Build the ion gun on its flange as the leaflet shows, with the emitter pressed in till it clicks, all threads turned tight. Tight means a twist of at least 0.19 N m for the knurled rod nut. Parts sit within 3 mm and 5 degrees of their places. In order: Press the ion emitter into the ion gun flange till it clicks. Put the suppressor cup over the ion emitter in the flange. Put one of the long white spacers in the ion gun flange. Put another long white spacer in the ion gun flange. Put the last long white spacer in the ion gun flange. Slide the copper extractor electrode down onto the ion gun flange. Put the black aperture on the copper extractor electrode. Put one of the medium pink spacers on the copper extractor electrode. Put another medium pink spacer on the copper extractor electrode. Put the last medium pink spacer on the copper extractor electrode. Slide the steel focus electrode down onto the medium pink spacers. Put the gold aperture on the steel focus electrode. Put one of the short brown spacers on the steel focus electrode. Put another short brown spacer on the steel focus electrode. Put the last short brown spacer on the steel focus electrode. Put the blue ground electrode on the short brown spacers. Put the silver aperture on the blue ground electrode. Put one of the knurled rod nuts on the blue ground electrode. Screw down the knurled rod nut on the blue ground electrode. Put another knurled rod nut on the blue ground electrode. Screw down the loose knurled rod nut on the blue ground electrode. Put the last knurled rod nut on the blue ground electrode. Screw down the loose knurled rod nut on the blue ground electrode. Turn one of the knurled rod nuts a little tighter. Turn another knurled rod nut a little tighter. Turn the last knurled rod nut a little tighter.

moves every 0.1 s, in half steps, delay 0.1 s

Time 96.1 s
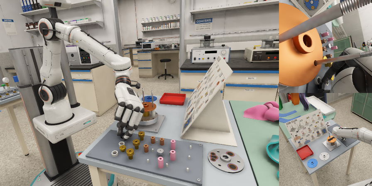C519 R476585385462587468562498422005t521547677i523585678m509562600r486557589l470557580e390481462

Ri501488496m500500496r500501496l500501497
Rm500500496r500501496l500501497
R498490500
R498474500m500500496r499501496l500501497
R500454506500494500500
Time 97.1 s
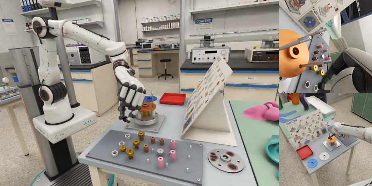C519 R480567391469586460577498436006t521547677i523585678m509563589r486560580l469560573e380478467

R519440537500464498500
R519442537502464498500
R519440537502464500500
R518440535502464500500
R518446535504462500500
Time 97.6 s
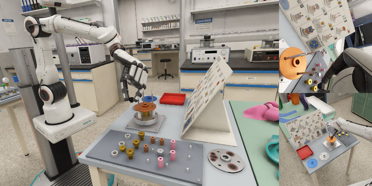C519 R487551401484586451594498466006t521547677i523585678m509563589r486560580l469560572e368476471

R518456535504462498500
R520464535502464498500
R520468533502464500500
R518478533504464500500
R518492533504462498500
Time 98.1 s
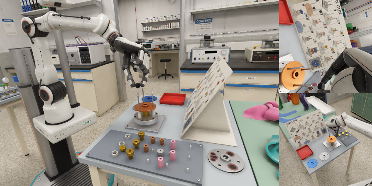C519 R494540411502586449600499502006t521547677i523585678m509563589r486560580l469560572e363476473

R518514529502466498500
R516536525502470500500
R509544517502480500500
R502542506
R498528500504498500500
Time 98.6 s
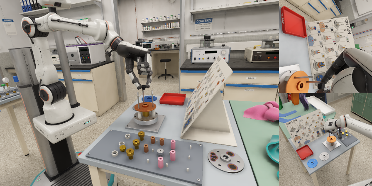C519 R499547418515586452596499527006t521547677i523585679m509563589r486560580l469560572e363476473

hold
R498500500
hold
hold
hold
R498510500494500498500
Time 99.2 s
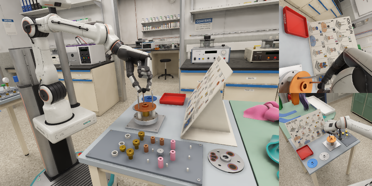C519 R499549418515587453596499528006t521547677i523585678m509563589r486560580l469560572e364476473

R498524500490500497500
R498542502492500497500
R496554500
R498548500498500498500
R498532500
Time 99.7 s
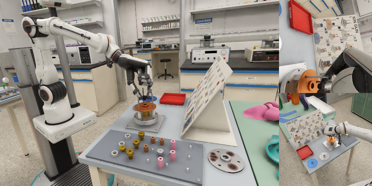C519 R499560418516584448596499528006t521547677i523585678m509563589r486560580l469560572e364476473

R498514502t502512496r499501500
hold
hold
hold
hold
